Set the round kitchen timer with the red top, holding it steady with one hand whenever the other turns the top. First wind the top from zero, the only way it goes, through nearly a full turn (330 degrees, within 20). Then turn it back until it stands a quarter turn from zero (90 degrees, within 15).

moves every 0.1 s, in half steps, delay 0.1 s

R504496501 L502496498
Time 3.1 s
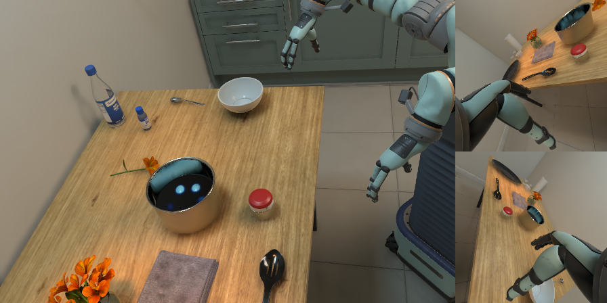C544 R523658488500600500415500447081t513490603i518589604m503590605e564644566 L551668383500600500585500553081t513510603i518411604m503410605e626628343

Re495504497
Re487516493 L504498501
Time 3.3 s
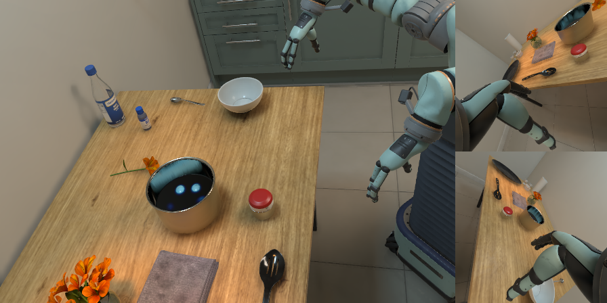C544 R523658489501600500415500447081t513490603i518589604m503590605e564644566 L551668383500600500585500553081t513510603i518411604m503410605e626628343

Re482524490
Re478528487
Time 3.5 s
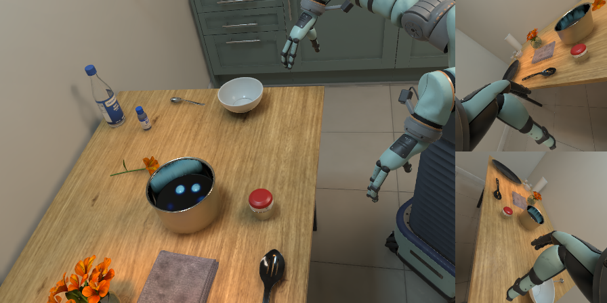C544 R523658488501600500415500447081t513490603i518589604m503590605e561647565 L551668383500600500585500553081t513510603i518411604m503410605e626628343

Re478526487
R501498494500498500500t500504501i500497501m500496500e479524483 L496496501502500502500t500497501i500503501m500504500e498502500
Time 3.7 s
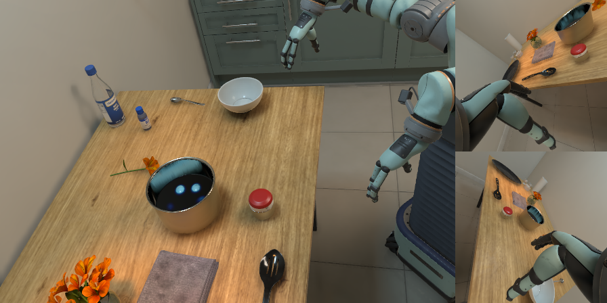C544 R523658488501600500415500447081t513490603i518589604m503590605e559651564 L551668383500600500585500553081t513510603i518411604m503410605e626628343

R491500475500490500500i500495501m500495500e478504481 L476498507508498508500t500495501m500502500e485518505
R479504456500482500500t500504501m500495500e476478478 L452498512515494514500t500499500i500501500m500501500
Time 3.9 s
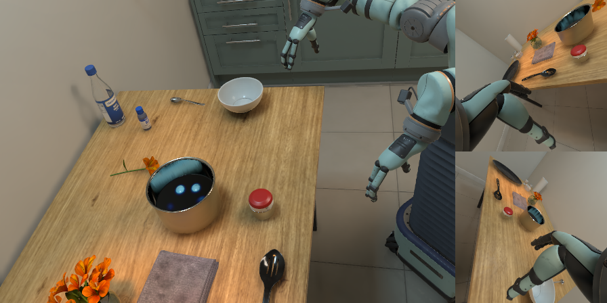C544 R523658487501600500416500445081t513492604i518587605m503588605e558652563 L550668383499600501584500554081t513509604i518412605m503412605e626628343

R471506438500476502500t500505500i500495500m500495500e475462474 L435500516522492521500t500497501i500502501m500501500
R467508429500472502500t500506501i500498501m500499500e469458464 L426504520527492525500t500487502i500508502m500505500
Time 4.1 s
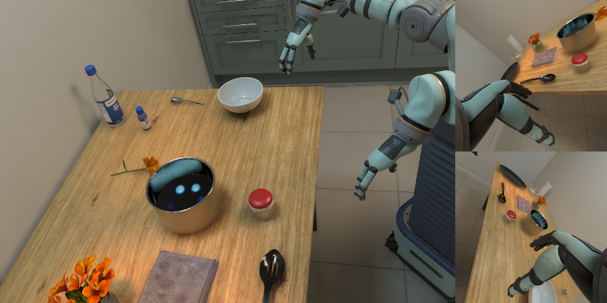C544 R520659481501600500421501439078t513494604i518584605m503585605e556649560 L543668385493599508583501556081t513507604i518414605m503413605e623630344

R463508428498470502500t500501500i500499500m500499500e455486453 L426506520527492527500t500498500i500502500m500503500
R461508426496470501500t500504501i500497500m500498500e439532435 L430508519526492528500
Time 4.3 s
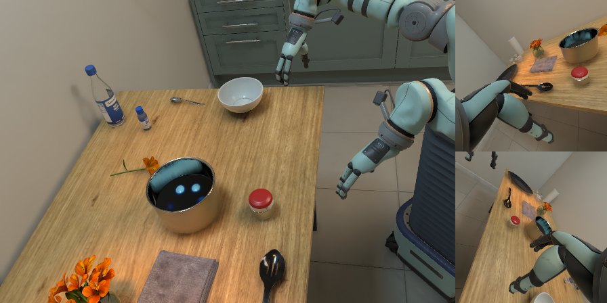C544 R515660473501600501428502431073t513498605i518583606m503583605e553644557 L534669388484597518581502559072t513501606i518418606m503415605e619634346

R462508422498470502500t500516501i500489501m500494500e432554419 L432510520529492527500t500506499i500497499
R465508420500470502500t500500499i500500499m500498500e437556408 L436512518529490527500
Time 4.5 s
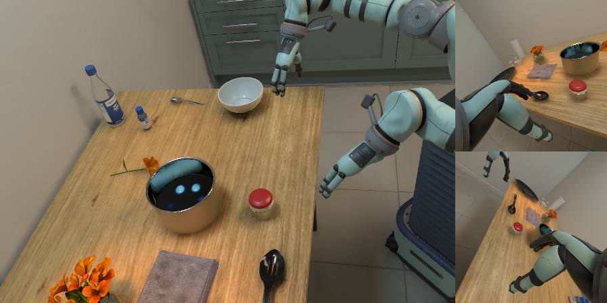C544 R510662463501600501439501421065t513502606i518578606m503581605e543649545 L524670391472591529578504562076t513504605i518416605m503416605e615642349

R465508420497468503500t500496499i500503499e449550409 L443516518528490529500
R464510422498468502500i500505499e459544411 L447518519528492529500
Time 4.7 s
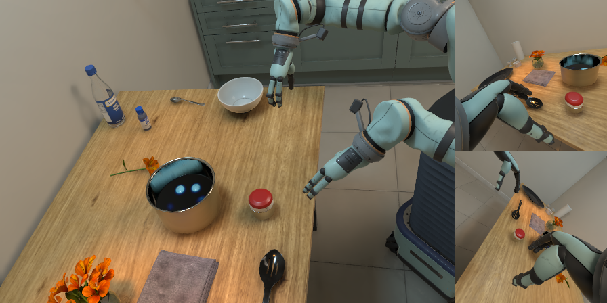C544 R505663454501600500449501414065t513502605i518579606m503580605e537654535 L516672393462585537575505566078t513506605i518415605m503416605e613647350

R464510424500470502500e466536406 L451520518526492528500
R464510422498470502500 L455524517529490527500
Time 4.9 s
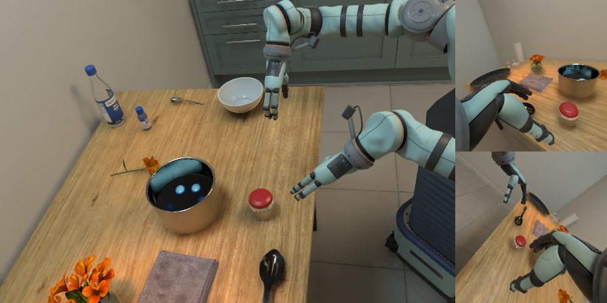C544 R502664448501600501457501410069t513499605i518581605m503580605e535656531 L512674395455578543573505568077t513506605i518416605m503416605e612650351

R464508422498470502500 L457524517529490527500
R464510424499470504500 L462528516529490527500
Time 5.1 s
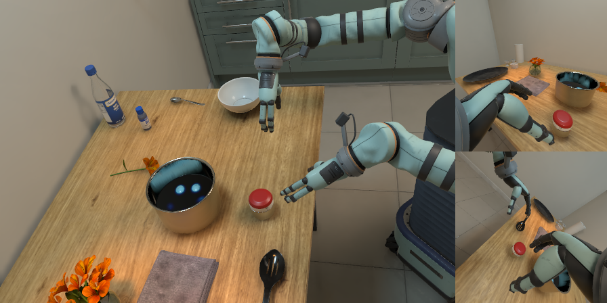C544 R497666437501600500470501404070t513498605i518581605m503581605e531659515 L505677397444566550570504572077t513506605i518416605m503416605e609659354

R464510424499470504500 L468530515528490529500
R464510424498470502500 L472532516526492528500
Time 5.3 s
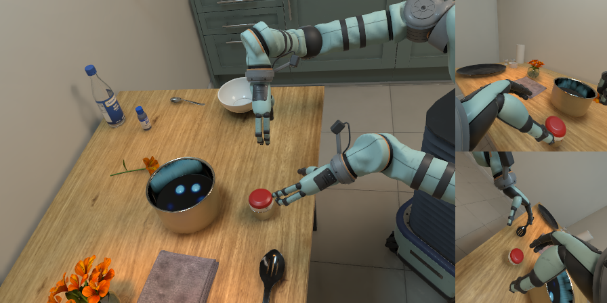C544 R493667431501600501479501402070t513498605i518581605m503581605e530659510 L501679399438558553567503574077t513506605i518416605m503416605e609663356

R462510424498470502500 L474534517527492527500
R465510429500474502500 L478534516527490525500
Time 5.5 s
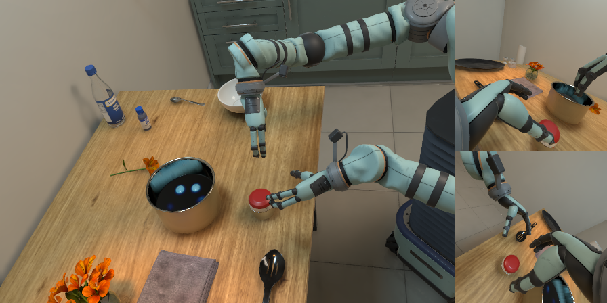C544 R489668422501600500491500400070t513498605i518581605m503581605e529658498 L497683401432546557565503576077t513506605i518416605m503416605e609670359

R476508443499480504500 L485532511520492519500
R486504462499486504500 L492524508511496513500
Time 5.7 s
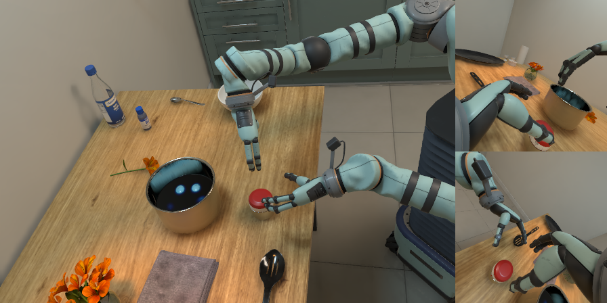C544 R485669415501600501501501400070t513498605i518581605m503581605e531654486 L495687402427535558562500578077t513506605i518416605m503416605e608678364

R496500483500492502500 L498510508506498508500e499516514
L503500503
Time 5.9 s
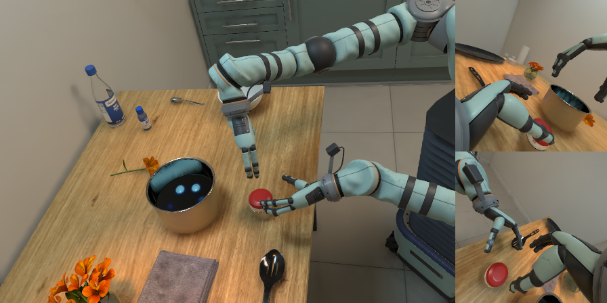C544 R483670411501600501506501400070t513498605i518581605m503581605e533649477 L494689403425530559561500579077t513506605i518416605m503416605e609683367

hold
hold
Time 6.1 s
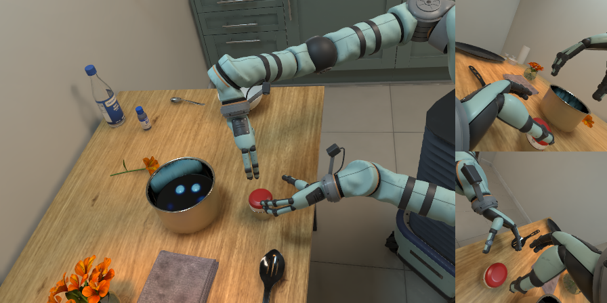C544 R483670411500600501506500400070t513498605i518581605m503581605e533649477 L494689403424529559561500579077t513506605i518416605m503416605e609684367

hold
R506498501
R508496502 L504494499
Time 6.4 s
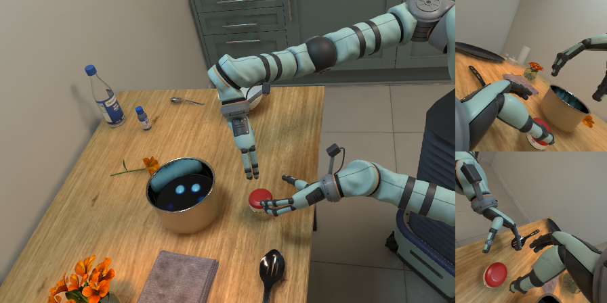C544 R483670411500600500506500400070t513498605i518581605m503581605e533650477 L494689403424529559561500579077t513506605i518416605m503416605e609684367

R510494502 L504492499
L504492501
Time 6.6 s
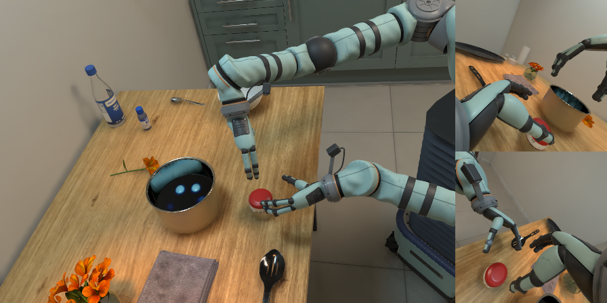C544 R483670411500600500506500400070t513498605i518581605m503581605e533650478 L494689403424529559561500579077t513506605i518416605m503416605e609684367

hold
hold
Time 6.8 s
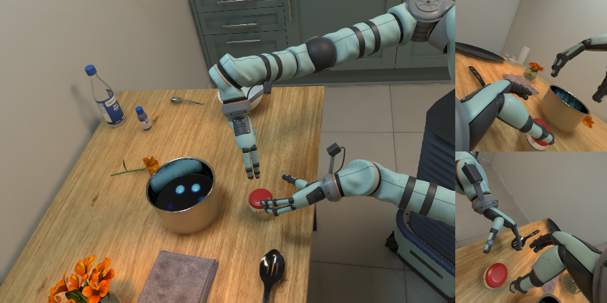C544 R484670411500600500506500400070t513498605i518581605m503581605e533650478 L494689403424529559561500579077t513506605i518416605m503416605e609683367

hold
R506508501e500514492 L502508500e501538521
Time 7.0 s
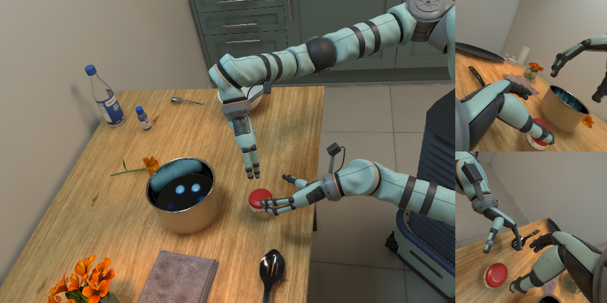C544 R483670411500600500506500400070t513498605i518581605m503581605e533650478 L494689403424529559561500579077t513506605i518416605m503416605e609683367

R504528501e492542490 L502528500e504596548
R500548498500500498500e486566491 L500546498500500498500e504628566
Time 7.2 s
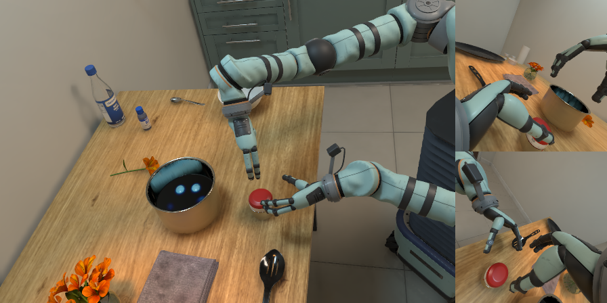C544 R484672411500600500506500400070t513498605i518581605m503581605e532651478 L494690403425529559561500579077t513506605i518416605m503416605e609687368

R500552498e480574496 L498552498e499628576
R502544500e477570503 L500546498e497612577
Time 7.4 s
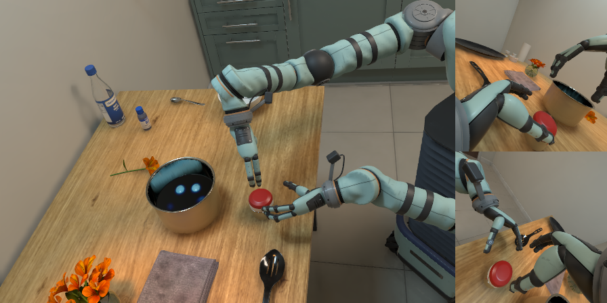C544 R483680411501600501506501400070t513498605i518581605m503581605e529664478 L493699403425530559562498579077t513506605i518416605m503416605e610708379

R505528503e476560505 L504530501e493594576
R509508504500500502500e476546505 L508510502499498504500e486576573
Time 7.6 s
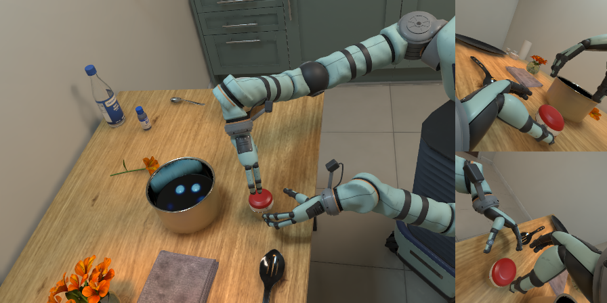C544 R483684411501600501506501400070t513498605i518581605m503581605e528668479 L493703403425530559562498579077t513506605i518416605m503416605e610714383

R509490504e487518503 L508492502e488538563
Re498498498 L506486501e494506536
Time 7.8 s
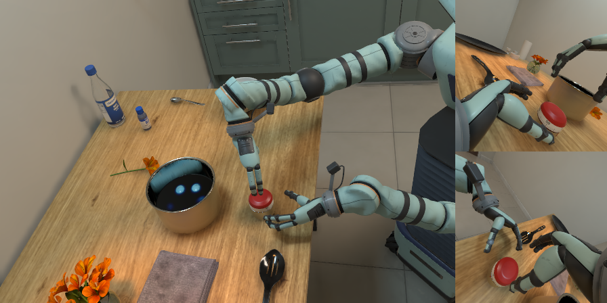C544 R483684411500600501505501400070t513498605i518581605m503581605e524674480 L494704403425530559561499579077t513506605i518416605m503416605e608724395

L505488503e500492510
R506500499500500500500
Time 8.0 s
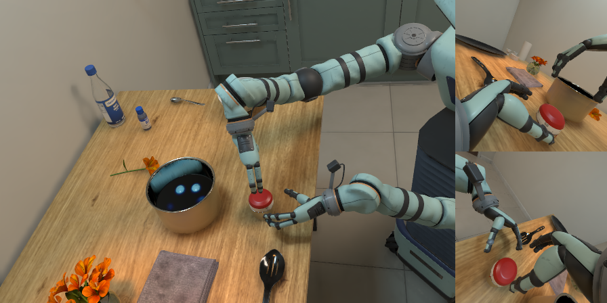C544 R484683412500600500506500400070t513498605i518581605m503581605e524673481 L494702403425530559561500579077t513506605i518416605m503416605e608724396

hold
R502504500500498500500 L498502500
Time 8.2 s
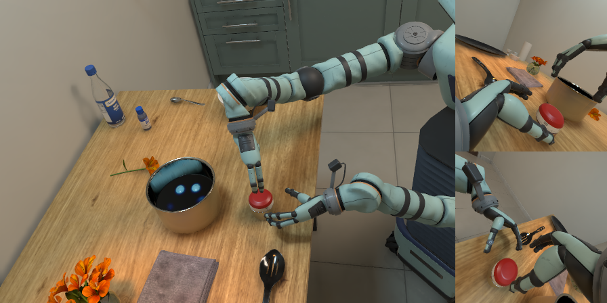C544 R484683411500600500506500400070t513498605i518581605m503581605e525673481 L494702403424529559561500579077t513506605i518416605m503416605e608724396

R502510500500492500500 L490508506e493492486
R502516500500486500500 L484516515e490488479
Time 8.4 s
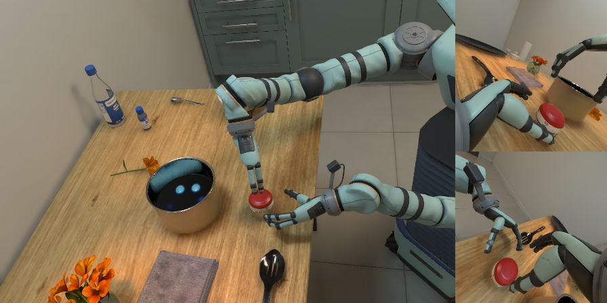C544 R484685411500600500508500400070t513498605i518581605m503581605e525674480 L493703404424529559561500579077t513506605i518416605m503416605e608723395

R502524500500480500500 L480524518e488486481
R502530500500478500500 L475526519e485482484
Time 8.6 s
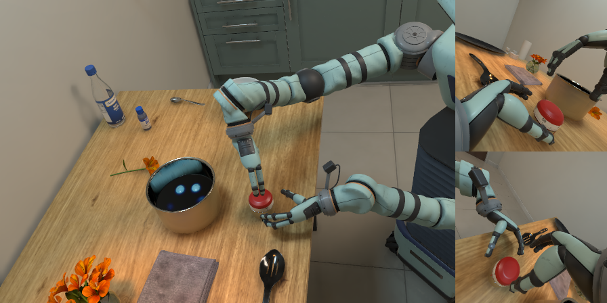C544 R483688411500600500516500401070t513498605i518581605m503581605e525674479 L490706406424529558561500579077t513506605i518416605m503416605e606722394

R500532500500478500500 L475528519e482480488
R502530500500480500500 L478526518e482478490
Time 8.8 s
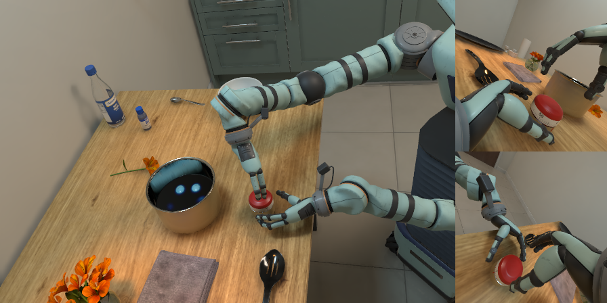C544 R483692411500600500524500403070t513498605i518581605m503581605e526675477 L487710408424529558561500579077t513506605i518416605m503416605e605720393

R504522501500486500500 L482518514e483480494
R504512501500490502500 L489508512e486482497
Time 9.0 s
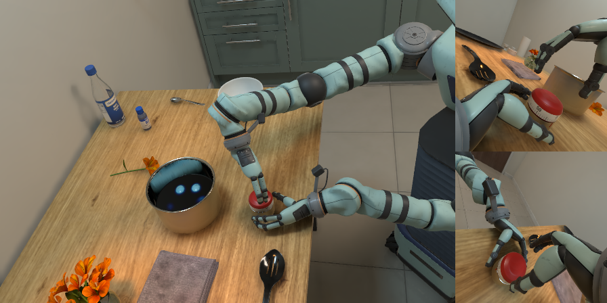C544 R483694411500600500529500404070t513498605i518581605m503581605e526675477 L485712410424529558561500579077t513506605i518416605m503416605e604719392

L497504505
R504498501500498500500 L502498500
